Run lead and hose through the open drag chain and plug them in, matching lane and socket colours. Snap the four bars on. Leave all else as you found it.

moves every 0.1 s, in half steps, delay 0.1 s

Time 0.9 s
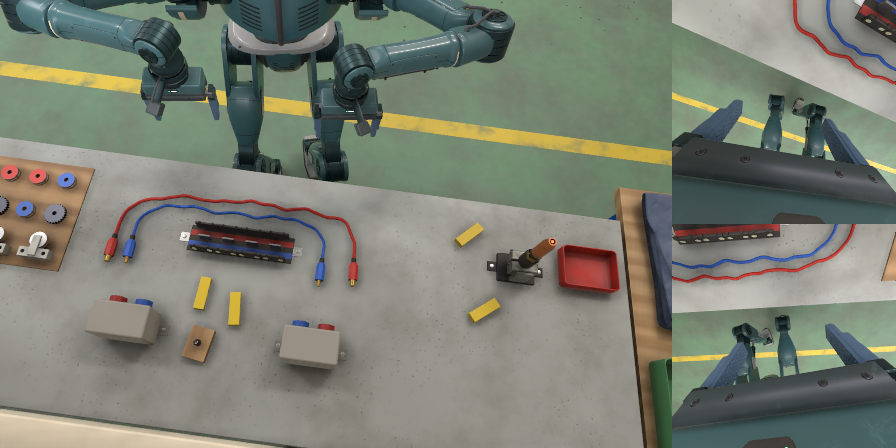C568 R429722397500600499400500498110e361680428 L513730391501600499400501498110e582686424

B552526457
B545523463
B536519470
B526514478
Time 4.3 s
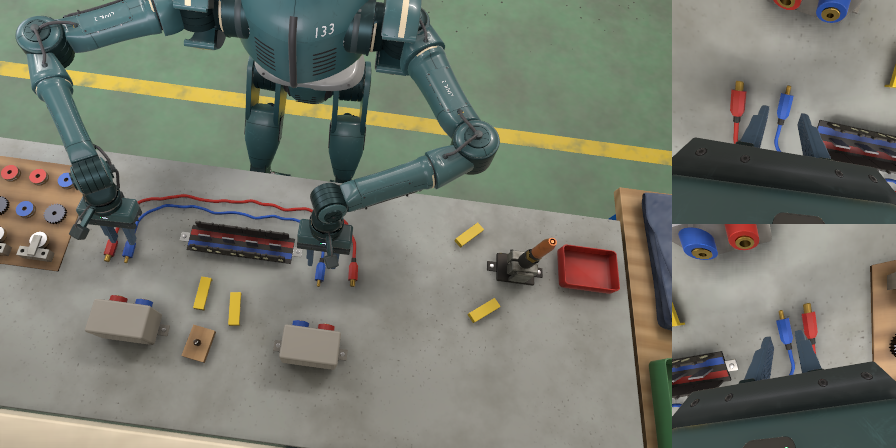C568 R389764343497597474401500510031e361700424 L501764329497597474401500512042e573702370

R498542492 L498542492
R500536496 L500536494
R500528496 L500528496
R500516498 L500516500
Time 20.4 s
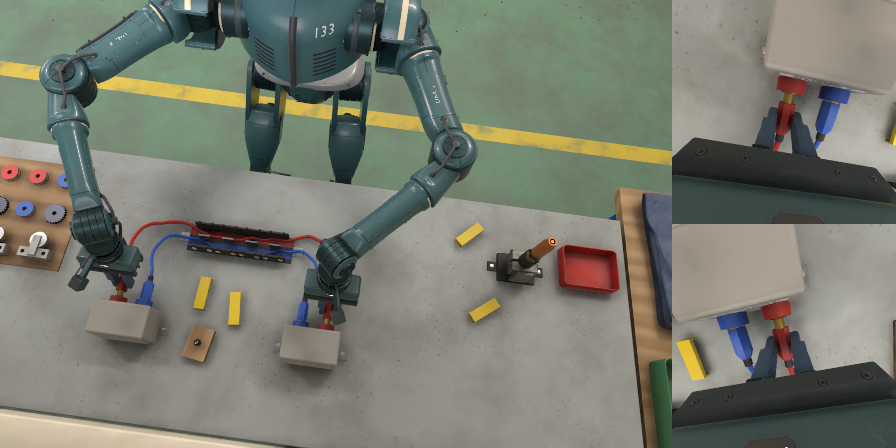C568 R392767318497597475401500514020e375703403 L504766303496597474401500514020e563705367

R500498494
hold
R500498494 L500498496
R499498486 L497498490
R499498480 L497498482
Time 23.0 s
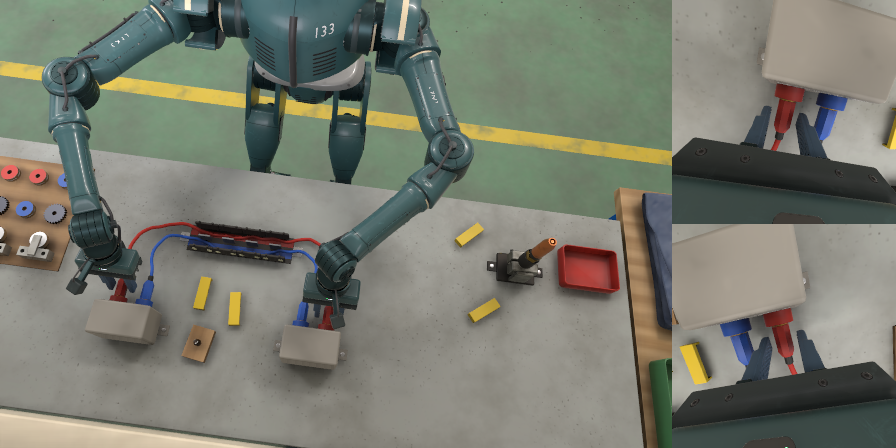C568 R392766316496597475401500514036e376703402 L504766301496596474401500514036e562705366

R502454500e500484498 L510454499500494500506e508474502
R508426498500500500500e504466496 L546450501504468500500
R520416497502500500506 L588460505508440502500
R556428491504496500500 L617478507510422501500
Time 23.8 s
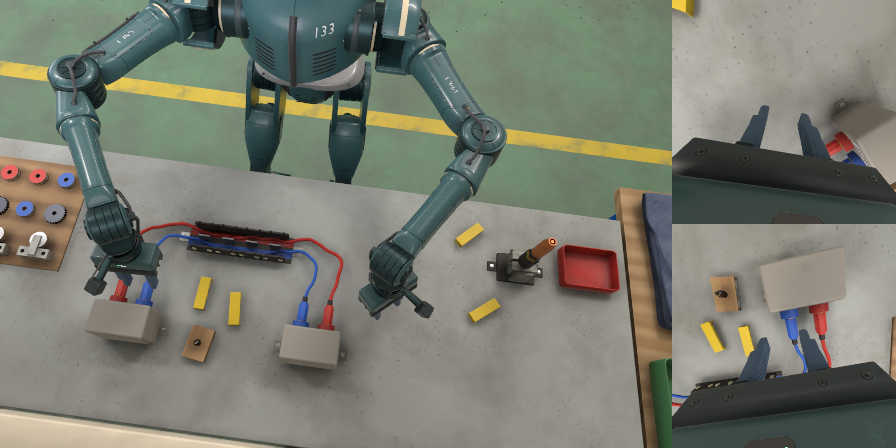C568 R412746313498598480400500509042e385693395 L538756303510599486421499438042e576699371

R615500483508492500500 L627500506506410508500
R615500483508492500500 L625500506504410508500
R615502483508492500500 L625500506503410510500
R601516486506492500500 L623500507501412510500
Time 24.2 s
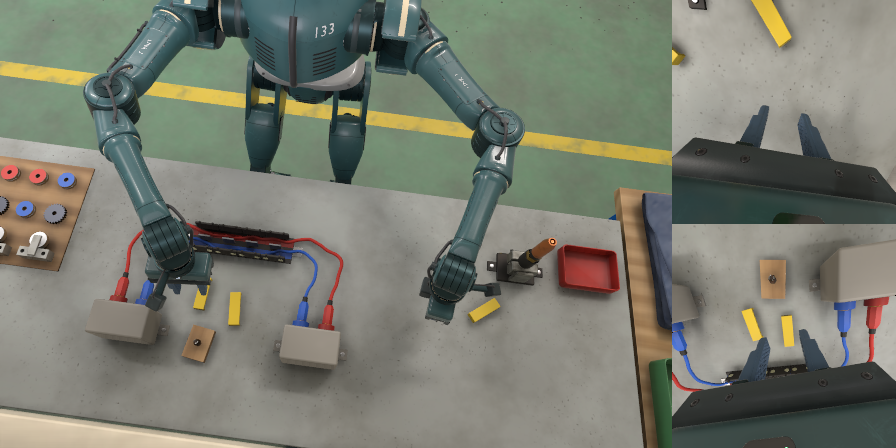C568 R437746310499599486400500503042e402693385 L565756304509600498478500403042e585700376

R583532489504494500500 L621502505501414510500
R550550491502496500500 L608508503498422508500
R520562495 L588514503496436506500
R504554498 L554524501498462502500
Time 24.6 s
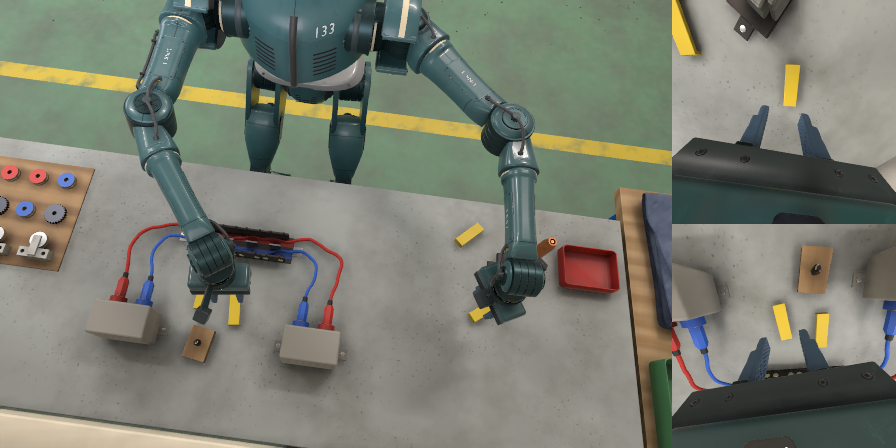C568 R452755307500599490400500499042e419698380 L590757305501600501538500408042e591702380

R500540500 L520530499498486500500
R500520500 L502522500500498500500
hold
L500500500
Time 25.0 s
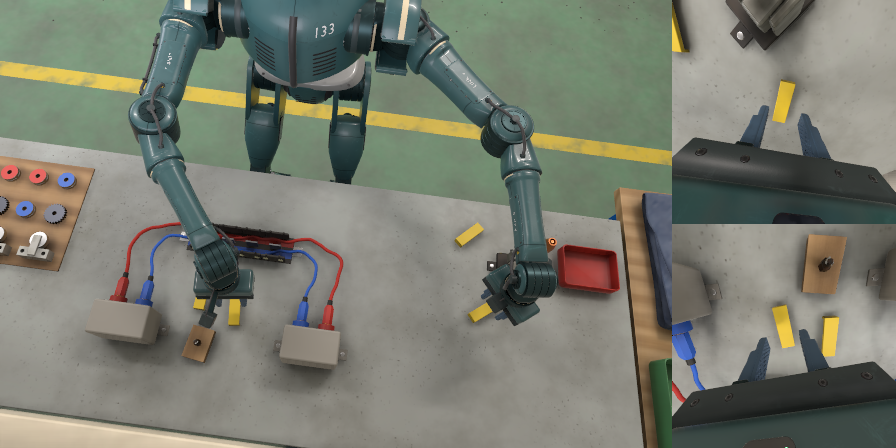C568 R453762307500599489400500499042e420702380 L595762305500600500549500413042e592704381

hold
R500500500
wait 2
R500516498 L498516500
R500532496 L498532502
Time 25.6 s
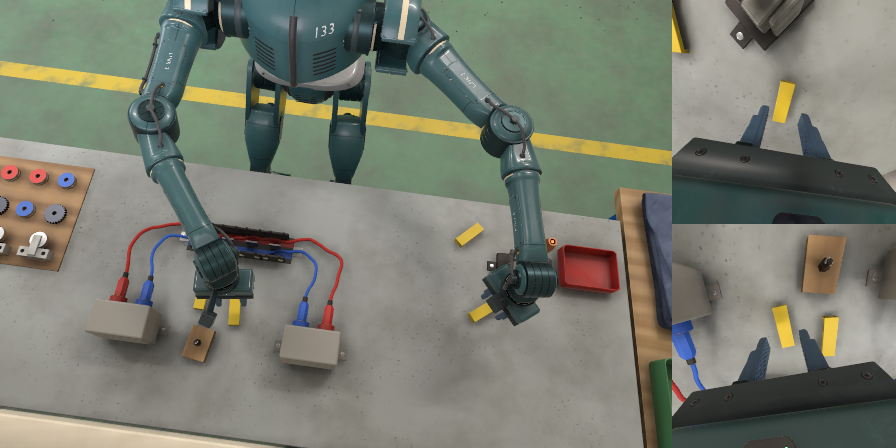C568 R452762307500599489400500499042e420702380 L595762305500600500549500413042e592704380

R502546496 L498544502
R502546496 L500544502
R502540496 L500540502
R500528498 L500530500
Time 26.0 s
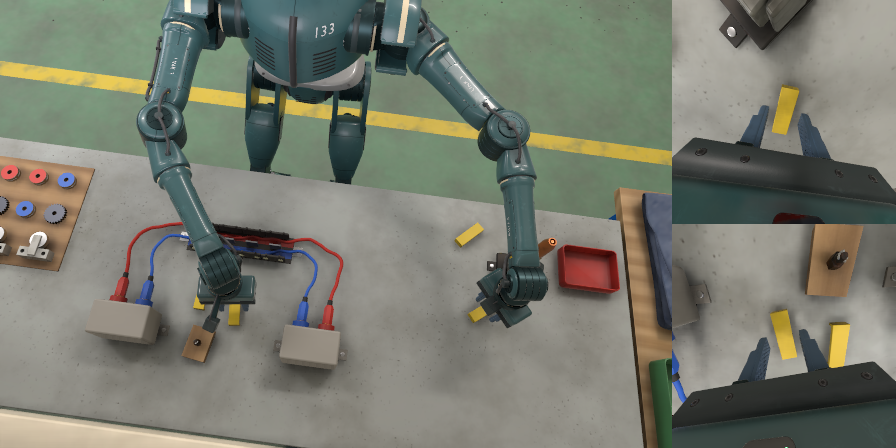C568 R453771306500599489400500499042e422707380 L594771306500600500549500413042e592708380

R500514500
L500504500
R500500500 L500500500
R500500500500500500460 L500500500500500500460
R500500498500500500460 L500500500500500500460
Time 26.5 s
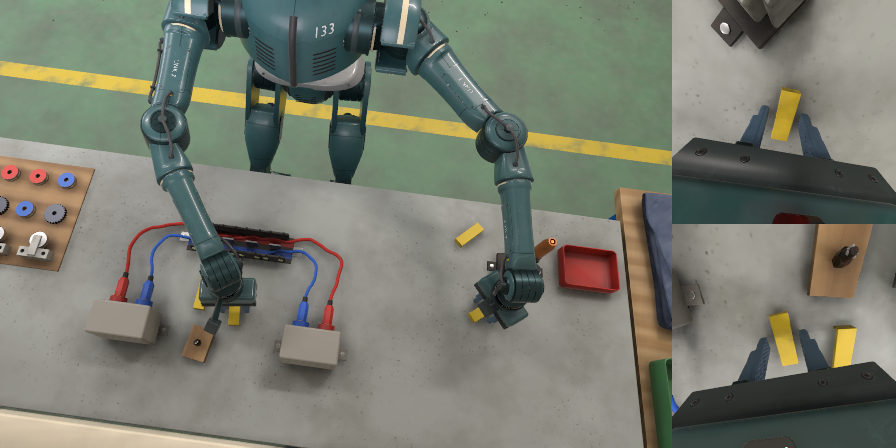C568 R453774306500599489400500499042e423709380 L594774306500600500549500413042e591710380

R500500500500500500462 L500500500500500500463
R500500500
hold
hold
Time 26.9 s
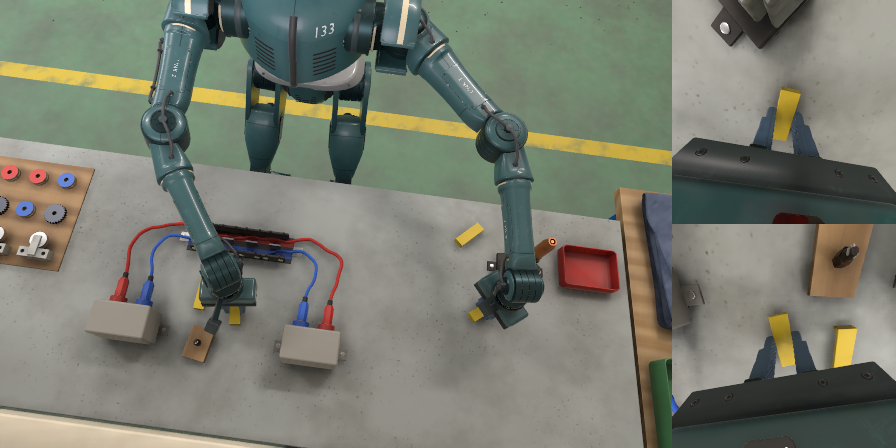C568 R453774306500599489400500499023e423709380 L594774306500600500549500413023e591710380

hold
hold
R500476500 L500476500
R498450504 L498448500
R487432525500504500500 L480424505500496500500
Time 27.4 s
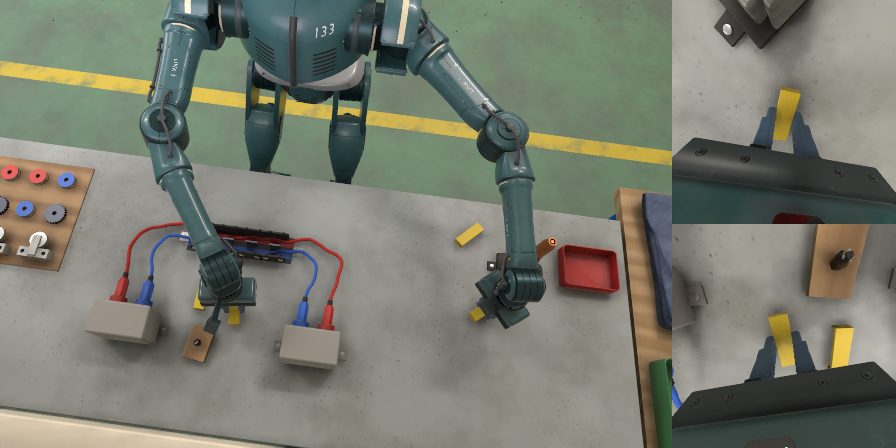C568 R453771306500599489400500499023e423708380 L594771305500600500549500413023e591709380

R475432550502506500500 L459418513500490500500
R463454576502508500500e394454531 L427440522500484500500
R454480595502510498500 L404472530500480500500e513478511
R448496605502510498500 L388492533502476500500e504484506
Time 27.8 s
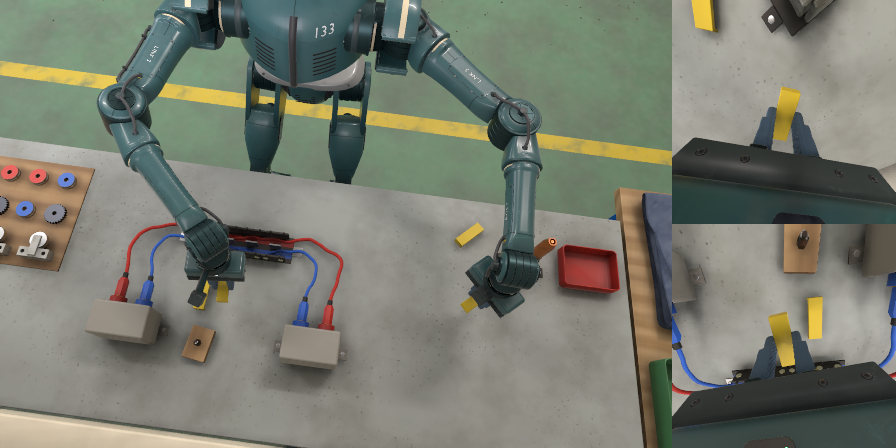C568 R447759319499599489400500504023e407698383 L583757309500600500556499417023e595702383

R447498611502510500500 L378496536502474502500
R450500605504510500500 L376500538500472502500
R456504593504510500500 L376502538500472502500
R468512564 L376502536500474502500
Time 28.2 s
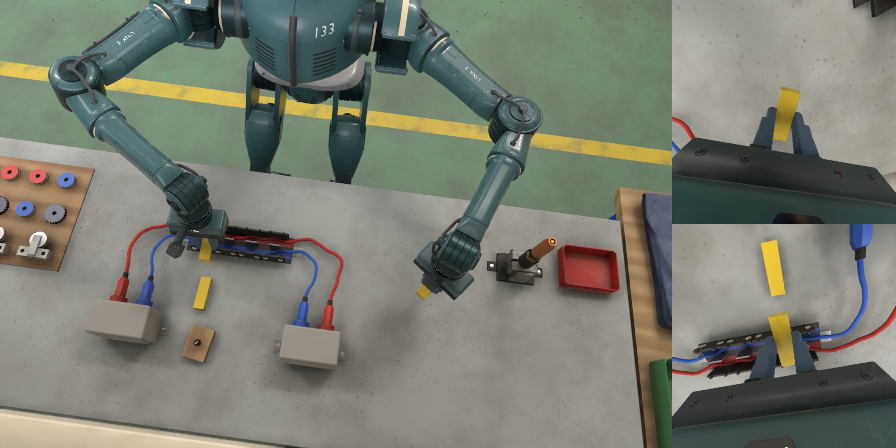C568 R436758341499599489401500511023e384695395 L557756317501600500571499430023e595700383

R482522537502504500500 L376500538502472502500
R493520514 L378500536502472502500
L378500536500472500500
L376500538500472500500
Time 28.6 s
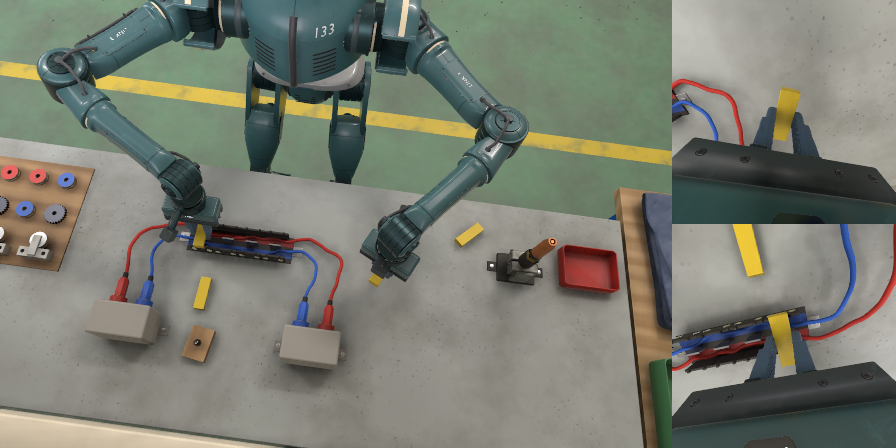C568 R433761348499599490401500514023e377696401 L530756325500600500584500446023e587700377

L378500536500474500500e430492464
L378500536500474502500e422492465
L380500535500472502500e422498471
L380500535500472502500e412498473
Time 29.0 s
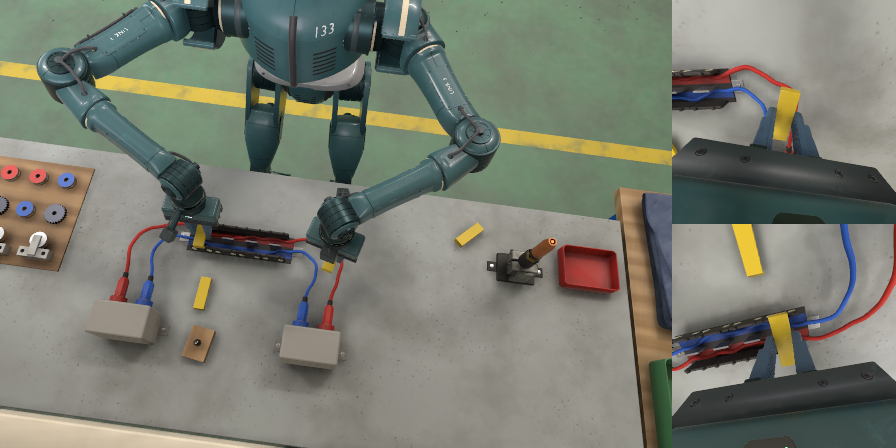C568 R433761348499599490401500514023e377696401 L503756333500600500593500464023e572699370

L380500535500474500500
L388504533500476500500
L406510528500478500500
L441522518500486502500
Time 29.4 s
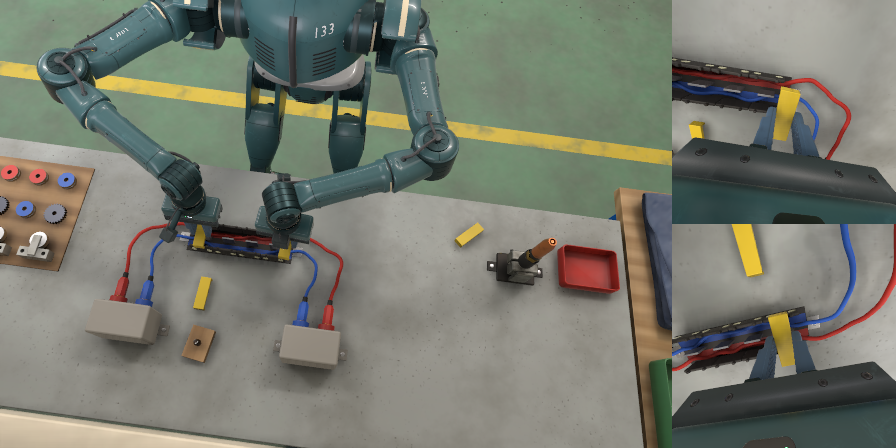C568 R432761348499599490401500514023e377696401 L479757340501600500598500482023e552699365

L472532508500494502500
L494526502
hold
hold
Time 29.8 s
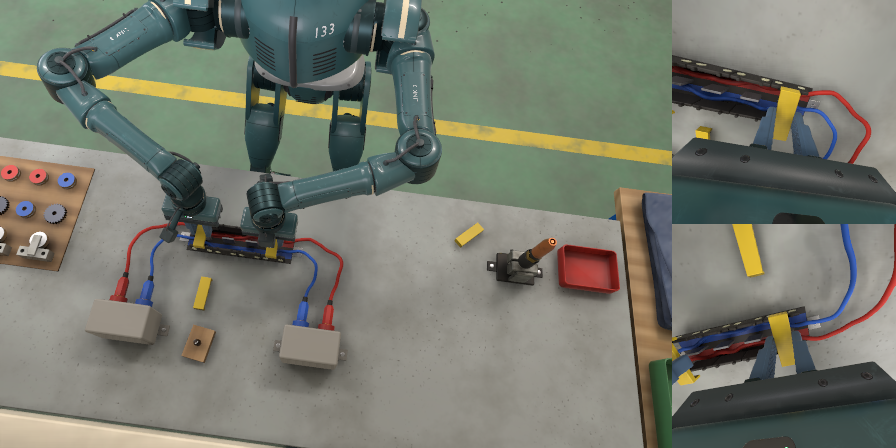C568 R433761348499599490401500514023e377696401 L473762342500600500599500487023e545702364

hold
hold
R498512502 L502512500
R498524502 L504524502
R498528502 L504530502
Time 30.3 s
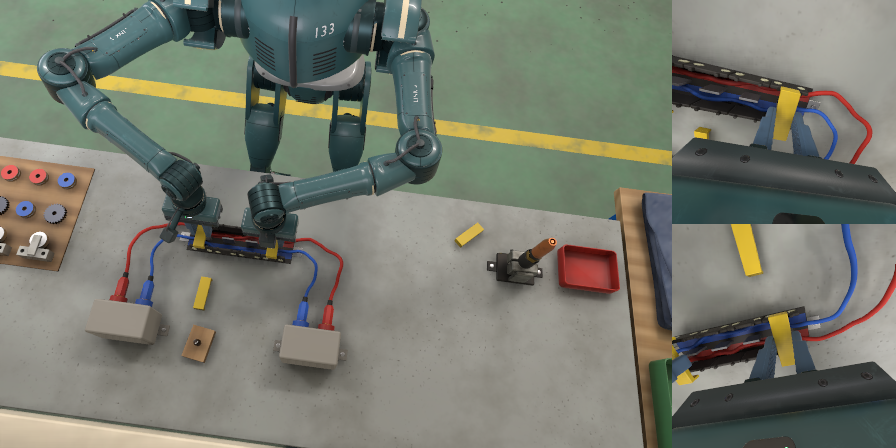C568 R432763348499599490401500514023e377696401 L473763342500600500599500487023e545702364

R500526500 L502528502
R500524500 L500526502
R500524500 L500524500
R500524500 L500526500
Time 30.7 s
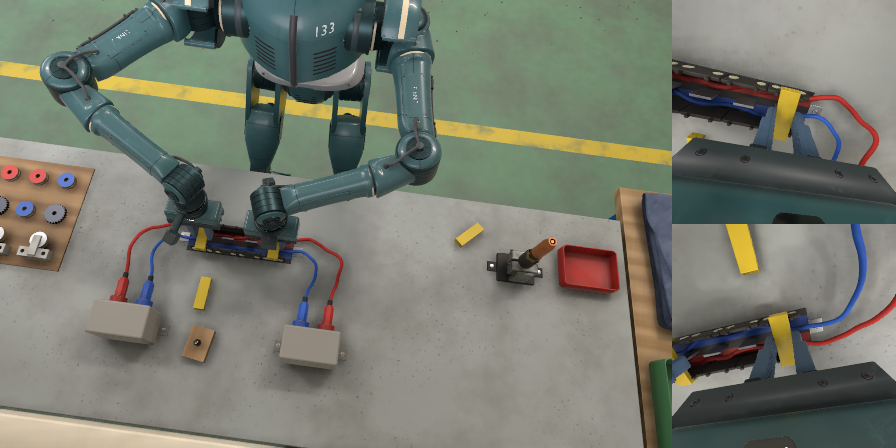C568 R432767348498599489401500514023e377699401 L473767343499600499599501487023e546705364

hold
R500518500 L502518500
R500510500 L500510500
R500500500 L500502500
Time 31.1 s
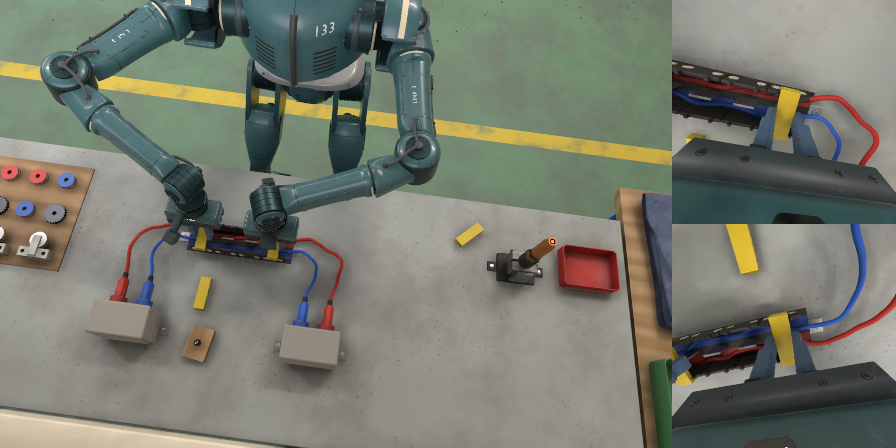C568 R432767348498599489401500514023e377699401 L473767343500600500599500487023e545705364

R500494500 L500494500
R500492500 L502492500
hold
hold
R500492500502500500515 L500492500500500500515
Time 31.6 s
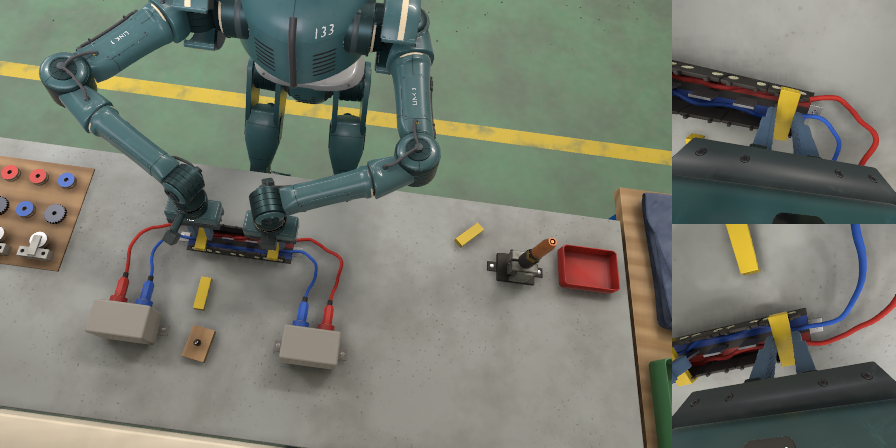C568 R432767348498599489401500514023e377699401 L473767343500600500599500487023e546705364

hold
hold
hold
hold
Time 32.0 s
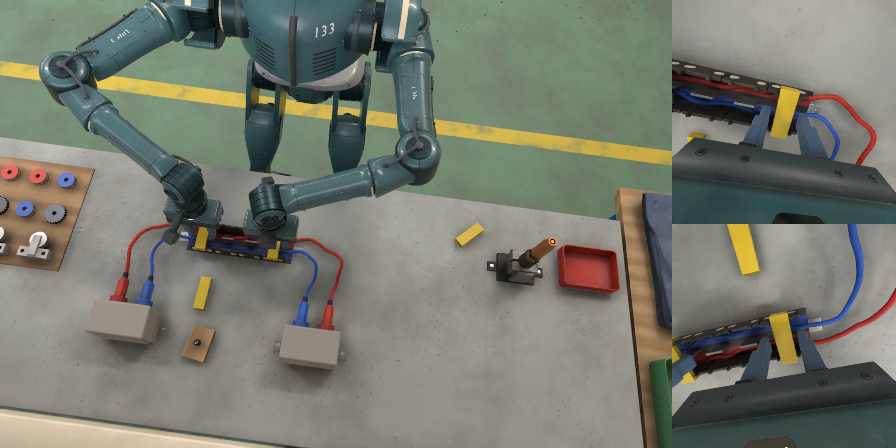C568 R432765348498599490401500514038e377698401 L473766343500600500599500487038e546704364

hold
hold
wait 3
R500478500 L502476500
R502458494500500500504 L510454499500502500504
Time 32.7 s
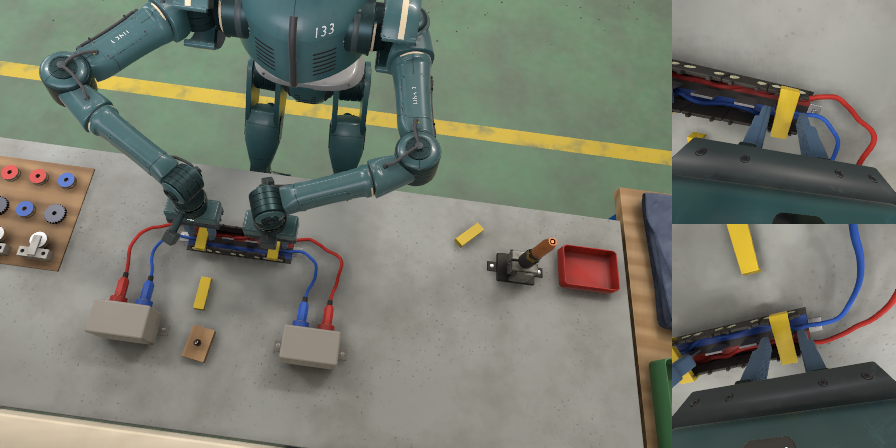C568 R432765348498600490401500514038e377698401 L473766343500600500599500487038e546704364

R502454460502500500500 L546448503500508500500
R503466422506502500500e548484461 L585460509500516500500
R506486397508502500500 L613478509502522500500
R505502389510502499500 L623494511502524500500
